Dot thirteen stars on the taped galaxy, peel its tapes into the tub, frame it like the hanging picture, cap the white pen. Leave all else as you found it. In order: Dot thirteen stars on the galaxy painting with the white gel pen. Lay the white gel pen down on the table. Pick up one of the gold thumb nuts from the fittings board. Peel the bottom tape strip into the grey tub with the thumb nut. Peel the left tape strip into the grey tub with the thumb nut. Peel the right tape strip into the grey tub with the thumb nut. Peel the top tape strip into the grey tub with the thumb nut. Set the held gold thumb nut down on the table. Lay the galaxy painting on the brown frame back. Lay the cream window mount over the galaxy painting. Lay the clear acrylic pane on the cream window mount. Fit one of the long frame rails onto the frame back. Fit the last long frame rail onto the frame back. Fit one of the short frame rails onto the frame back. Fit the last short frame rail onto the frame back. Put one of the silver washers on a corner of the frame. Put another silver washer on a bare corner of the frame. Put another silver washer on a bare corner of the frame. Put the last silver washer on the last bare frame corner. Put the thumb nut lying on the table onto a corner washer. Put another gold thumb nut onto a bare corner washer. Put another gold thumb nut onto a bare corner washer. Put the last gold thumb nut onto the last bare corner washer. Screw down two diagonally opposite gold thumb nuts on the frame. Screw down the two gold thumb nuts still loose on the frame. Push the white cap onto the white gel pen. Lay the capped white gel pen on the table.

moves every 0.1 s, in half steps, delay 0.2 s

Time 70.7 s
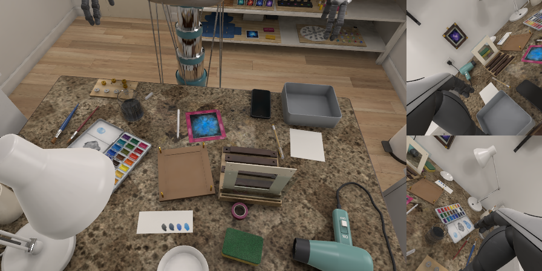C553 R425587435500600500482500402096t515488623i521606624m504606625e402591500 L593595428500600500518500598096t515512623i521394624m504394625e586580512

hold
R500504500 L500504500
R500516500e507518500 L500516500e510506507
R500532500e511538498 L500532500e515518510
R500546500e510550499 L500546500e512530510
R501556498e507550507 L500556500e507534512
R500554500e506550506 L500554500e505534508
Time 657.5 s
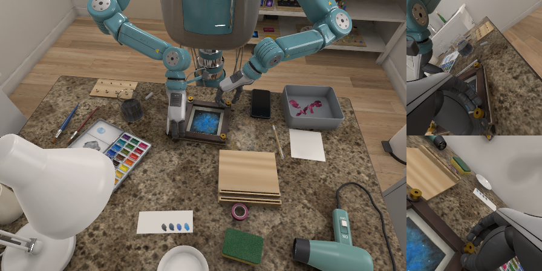C553 R481655375499600499491499400025t515527624i524567625m506567625e424593441 L522655407500600500597500526025t515473624i524434625m506433625e608608447

hold
Rt500501500i500498500m500497500 Lt500497500i500502500m500503500
Rt500504500i500495500m500495500 Lt500495500i500504500m500505500
Rm500495500 L500500500500502500500m500505500
R500500500500502500500t500503500i500495500m500495500 Lt500496500i500504500m500505500
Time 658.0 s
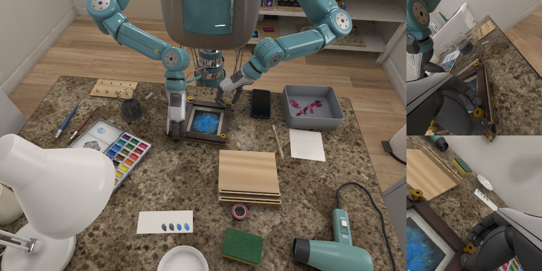C553 R481655375500600500491500400021t515528624i524565625m506565625e424593441 L522655407500600500597500526020t516471624i524435625m506435625e608608447

Rt500503500i500495500m500495500 L500500500500502500500t500496500i500504500m500505500
R500500500500502500500t500503500i500495500m500495500 L500500500500502500500i500504500m500505500
R500502500500504500500t500503500i500495500m500495500 L500500500500504500500t499501500i500504500m500501500
Rt500498500i499500500m500495500 Li499505500m500500499
R502500501500506500500t501509498i499495498m500496498 L502502501500506500500t500495499i499501500m500504499
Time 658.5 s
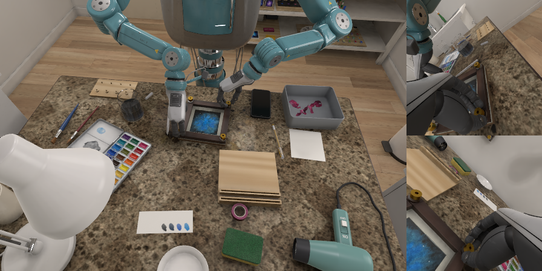C553 R481655375500600500489500401012t515532624i524559626m506558626e424593441 L522655406500600500597500524012t516467625i524440625m506441626e608607446

R504502500500530500500t502519493i498490496m500492495 L506502499500530500500t501485496i498505498m500508497
R510502499500556500500t503524491i498488495m499491494 L509500497500556500500t502479493i498508497m500511496
R513500499500570500500t503520493i498491497m499492496e574508486 L511500498500568500500t502480493i498510496m499511495
R514500497500572500500t506521492i498490496m499490495e582502487 L511500498500572500500t500483493m499510495
R512498496500572500500t507523491i497489495m500490495e588502490 L511500498500572500500t498483494
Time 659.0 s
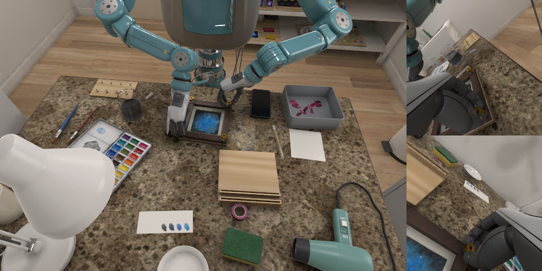C553 R482655375500600500462500407008t512534623i524557625m506557625e430595440 L524655406500600500600500496008t517465624i524441626m506442625e607606444

R509500497500568500500t508524490i497489495m500489494e589500496 L511500498500568500500t496484494m500507497
R506500499499544502500t507521492i497492497m500490495 L507498500500544500500t494481493i498513495m500507497
Rt509523491i498492497m499488494 Lt493479491i498515494m500507496
Rt510524491m499487494 Lt492476490m500509495
Rt510524490i498491496m499486493 Lt492479491i498510496
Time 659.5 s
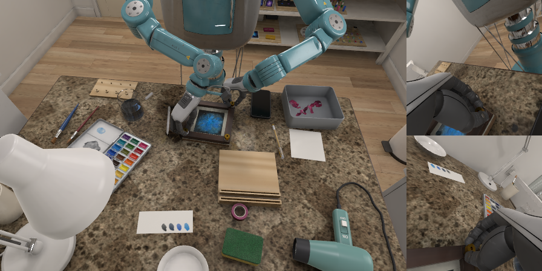C553 R485655375500600500421500439007t511535623i523555624m506558625e451595438 L526655406500600501585501447006t521464624i524443625m505444625e598603436

Rt508518493i498493497m500490495 Lt495484494i498506498m500508496
Rt503506498i499498499m500496498 Lt498495498i499502499m500503499
Rt500499500i500501500m501500500 Lt501500500i500499500m500499500
Rt500499500i500501500m500501500 Lt500501500i500499500
Rt500499500i500502500m500502500 Lt500501500i500498500m500498500
Rt500498500i500502500m500502500 Lt499502500i500498500m500498500
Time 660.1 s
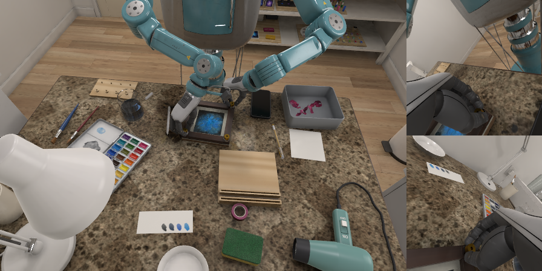C553 R485655375499600500421499438011t511532623i524557625m506559625e450595438 L526655406500600500585500447009t521466624i524442625m505442625e598603436

Rt501495500i500507500m500507500 Lt499506500i500494500m500493500
Rt503494501i500510501m500507500 Lt496508500i500493501m501492500
Rt503496501i500508501m501505500 Lt495505500
Rt503499501i500503501 L501502498
hold
L500500500t499500500i500499500m501500500
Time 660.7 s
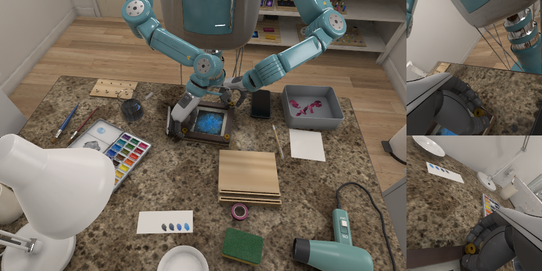C553 R485655375499600500421499438024t513527624i524566625m506567625e450595438 L526655406500600500585500447024t518473624i524435625m505434625e598603436

Rt501500500 Lt499500500
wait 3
R499498502500474500500i500501500 L500500500500474500500
R498500503500448500500 L500500500500448500500
R496500502500436500500 L501500503500436500500
R499500502500440500500 L499500502500440500500
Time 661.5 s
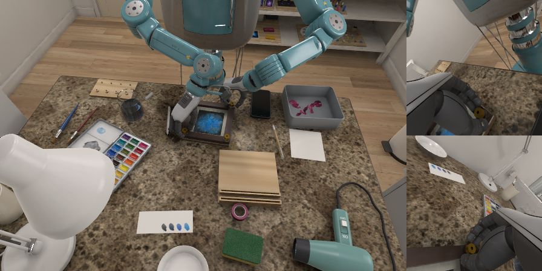C553 R485655375500600500426499433024t515527624i524566626m507567625e448595438 L526655406500600500588500453025t515473624i524433626m507433625e599604437

R500500500500462500500 L500500500500462500500
R500500500
hold
hold
Rt500505500i500494500m500495500 Lt500495500i500506500m500505500
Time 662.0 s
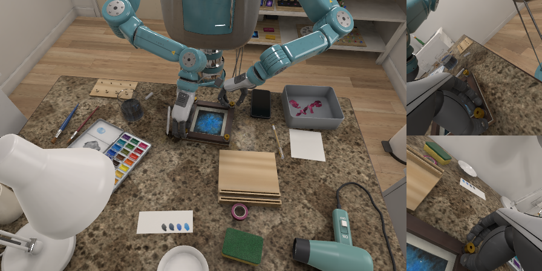C553 R484655375499600499458499409025t515527624i524567626m507567625e435595439 L526655406500600500600500491025t515473624i524433626m507433625e607605443

R500500500500502500500 L500500500500502500500
R500500500500504500500t500505500i500493500m500495500 Lt500495500i500506500m500505500
Rt500504500i500493500m500495500 L500500500500504500500t500496500i500506500m500505500
R500500500500502500500t500504500i500493500m500495500 Lt500496500i500506500m500505500
R500500500500502500500t500499500i500498499m500495500e502494497 Lt500496500i500507500m500501500
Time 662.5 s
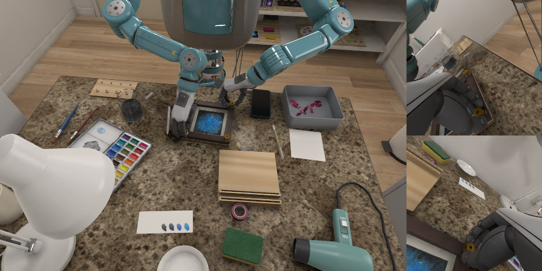C553 R484655375500600499456499410013t515532625i524560626m507561625e436595439 L526655406500600500599500490013t515468624i524440626m507439626e606605443

R500500500500502500500t500506498i499496498m500498499 L502502501500502500500t500495498i499503498m500503498
R502502501500506500500t501516495i498492497m499495497 L502502501500506500500t501486495i498507496m499507496
R502500501501526498500t502523492i497489496m499492495 L501502498500526500500t501483494i498508496m499509496
R500500500501546498500i497489496 L501500498500548500500
R501500498500558500500t502522491i497487495m500490495 L499498497500558500500i498509497
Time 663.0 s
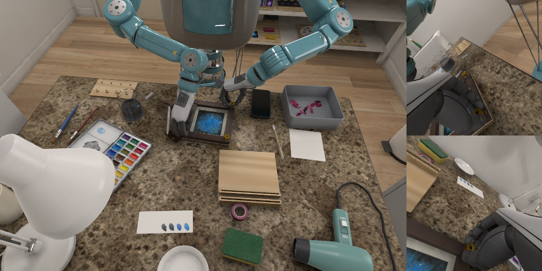C553 R484655375500600500448500414009t515534624i524558626m506559625e438595439 L526655406500600500598500481009t516465624i524443625m506440625e605605442

R500500500499556502500 L498498499500554500500t500484494m500509496
R500500500499536502500t505521492 L498498499500534500500t499485495m500508497
Rt507518494i498490497m499490496 L499498502500514500500t497485494
Rt507516495i498492497m499491496 Lt496483494i498509497m500508497
Rt508517494m499490496 Lt496481492i498510496m500509496
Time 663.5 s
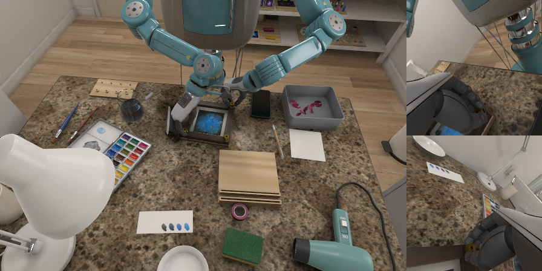C553 R484655375499600499421499439007t511535624i524555625m507559625e450596439 L526655406500600500585500447007t519465624i524444625m506442625e598604436

Rt508520493i498491496m499489495 L500500500t496479491i497511496m500510495
Rt506516494i498492497m499491496 Lt497484494i498508497m500508497
Rt502505499i499497499m500497499 Lt499495498i499503499m500503499
Rt500499500i500501500m501501500 Lt500501500i500499500m500499500
Rt500499500i500501500m501502500 Lt500501500i500499500m500499500
Rt500498500i500502500m500502500 Lt499502500i500498500m500498500
Rt501498500i500502500m500502500 Lt499502500i500498500m500498500
Rt501494500i500507500m500506500 Lt499506500i500493500m500494500
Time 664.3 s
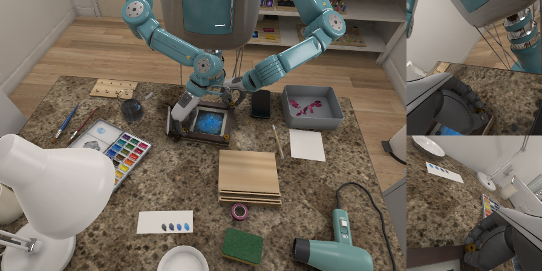C553 R484655375499600499421499438012t511533624i524557626m506561625e450596439 L526655406500600500585500447011t520467624i524442625m506440625e597604436

Rt502495500i500511500m500507500 Lt497507500i500491499m500493499
Rt503496500i499508500m500504500 Lt497504500i500493500m500495500
Li500497500
Ri499500500m500499500 Lt498500500
Ri500499500
hold
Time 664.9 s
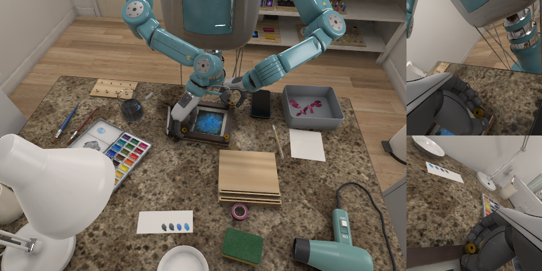C553 R485655375499600499421499439025t514527624i524568625m506567625e450596439 L526655406500600500585500447025t516473624i524433625m506433625e597604436

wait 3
R500490500 L500490500t500499500m500501500
R500478500e491484492 L500478500t500491498i499504499m500505498
R500468500e489474488 L500468500t500498500i500501500m500501500
R498466503500498500500e482470488 L500466500t500491498i499505499m500504499
R490474520501484498500e451482495 L500472500t500503501i500499501m500499501
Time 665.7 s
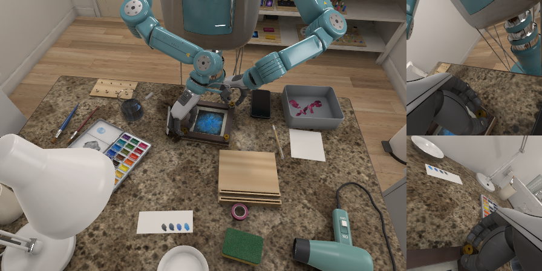C553 R485651375499600499421499438025t514527624i524567625m506567625e449593437 L526651406500600500585500447018t516468623i524435625m506436624e598603436

R481488540501466498500 L500484500
R470494564500448500500t501500500 L498490499
R467494581502436501500 L498492499
R462494592502426501500 L482498498500494500500
R456496598502418501500 L459506493500488500500t500501500
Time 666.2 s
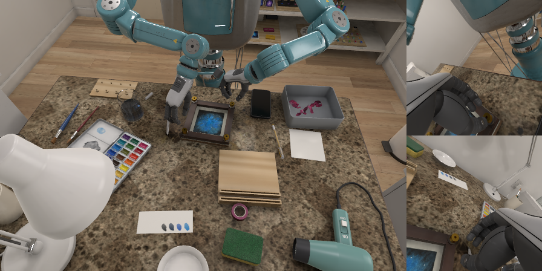C553 R480647385500600499442499419025t515527624i524567625m506567625e433591438 L526646406500600500585500447021t515471624i524435626m506435625e599601435

R448498595502414501500 L428506487500478500500
R444502590503412499500 L403498480498468499500
R439510582503412499500e381460599 L388496478498464499500
R433516574503412499500e397450605 L385500478500464500500
R433520559503418499500e423450593 L394506479499468502500
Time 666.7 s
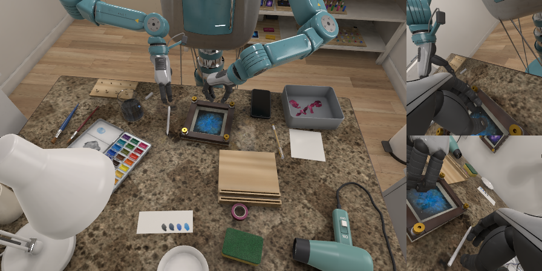C553 R467647410500600500514500401025t515527624i524567625m506567625e398587455 L509647402500600500593500464022t515472624i524435626m506435625e590603432

R435522546501424498500e448452573 L408510481499474502500
R438524534500432500500e466452549 L414516482499476502500
R446520525500444500500 L408524481497474501500
R458516518500456500500 L408528481497474501500
R475508510498476499500 L422524485500478500500
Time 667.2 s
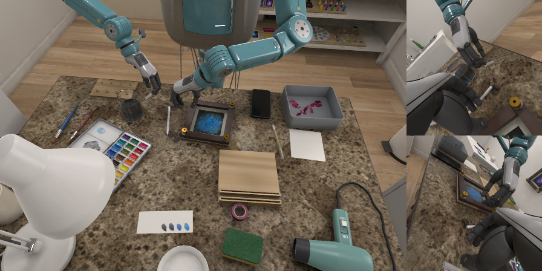C553 R449653424499600500577501436025t515527624i524567625m506567625e378573477 L480650396500600500600500492022t515472624i524435626m506435625e565604428

L445518489500484500500
L471508493
R501500498502500501500 L492504497497498501500
hold
hold
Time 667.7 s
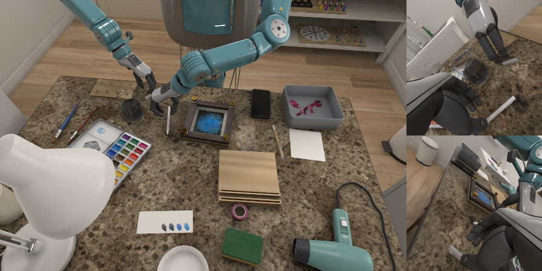C553 R445654425500600500583500444025t515527624i524567625m506567625e377571478 L468654393500600500600500504022t515472624i524435626m506435625e552603429

hold
Rt500495502i500507502m500495497
Rt500483503i498520503m499483484
Rt500472501i495530500m499477467
Rt501471498i495529497m500484457
Rt500476496i494520495m501493470
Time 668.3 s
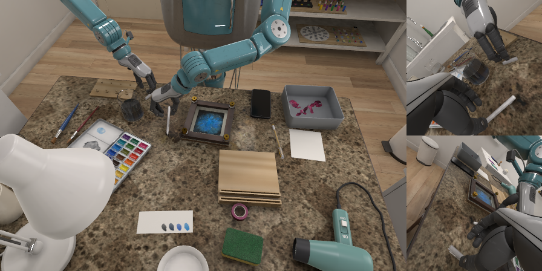C553 R446654425500600500583500444036t515516627i523581628m506554615e377571478 L468654393500600500600500504022t515472624i524435626m506435625e553603429

hold
Rm500500495
Ri499501500m500501496
hold
hold
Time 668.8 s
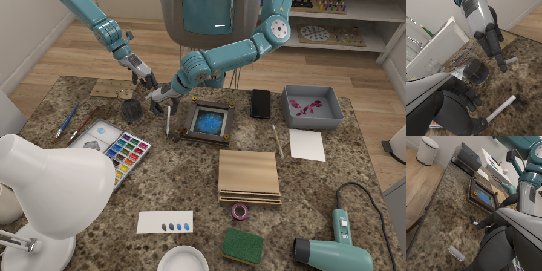C553 R446654425500600500583500444071t515488623i516606624m506542577e377571478 L468654393500600500600500504022t515472624i524435626m506435625e553603429

Li500499500
Lt500507502i500491502m500506495
Lt499521502i497478502m499518480
Lt500530501i494468500m499519465
Lt501530498i495471497m499512461
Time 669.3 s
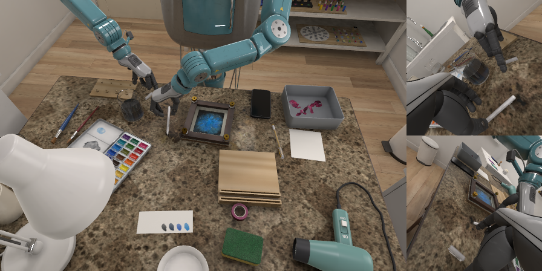C553 R446654425500600500583500444072t515487623i516606624m506544574e377571478 L468654393500600500600500504027t515475625i524429627m506439622e553603429

Lt500522497i496482496m500505474
Lt500512497m501502488
Li497496498m501501494
Lm501500495
Rt500509501i499496501 Lt500493501i498504501
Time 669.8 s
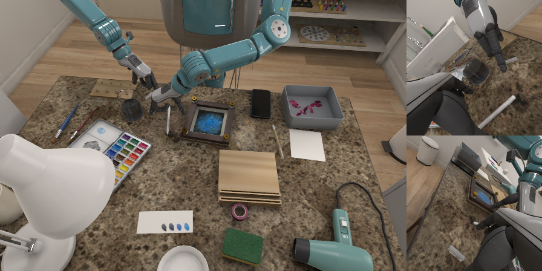C553 R446654425500600500583500444072t515487623i516606624m506544574e377571478 L468654393500600500600500504070t515511623i517395624m505457578e553603429

R500502500500498500500t500515502i499490502 Lt500487501i499508501
Rt500515499i500488501 L500502500t500486499i500511500
R500502500t500512494i500486496 Lt500488494
R500504500t500512487i500489492 L500504500t500488487i500504498
R500506500t501511484i501488484 L500506500t501489485i500506490
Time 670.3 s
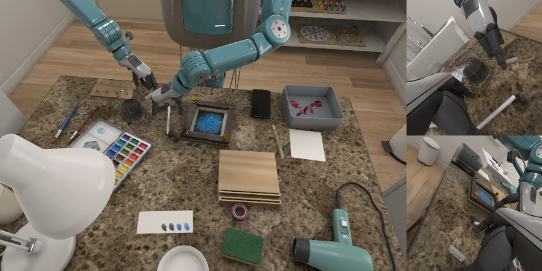C553 R445654425500600500583500445051t515503624i515594625m506544574e377571477 L468654393500600500600500504050t515498623i515409627m506457574e553603429

R502508501t501510488i501489486 L500508500t501490488i501511482
R501512503t501511494i501490491 L498512499t501488494i501510484
R499516502t501510498i501490497 L498516499t501490497i501509491
R499520502t501504499i501495499 L500518500t501490499i501510498
R502520501i501495500 L500518500i501511500
